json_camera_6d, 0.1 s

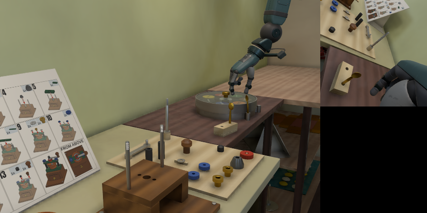R 292 -57 1190, -2 93 36, -94 10 -32, 25, tips 15 19 124, 15 75 125, 6 43 74. Base. Camera 1250, -1 -97 -26
{"arm": {"position": [0.292, -0.057, 1.190], "rotation": [0.330, 0.343, -0.880, -0.944, 0.096, -0.317], "gripper": 0.025, "thumb": [0.015, 0.019, 0.124], "index": [0.015, 0.075, 0.125], "middle": [0.006, 0.043, 0.074]}, "base": [0.000, 0.000, 0.000]}

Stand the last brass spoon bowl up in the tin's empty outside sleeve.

{"arm": {"position": [0.265, -0.049, 1.154], "rotation": [0.447, 0.373, -0.813, -0.893, 0.125, -0.433], "gripper": 0.025, "thumb": [0.015, 0.019, 0.124], "index": [0.016, 0.075, 0.125], "middle": [0.006, 0.043, 0.074]}, "base": [0.000, 0.000, 0.000]}
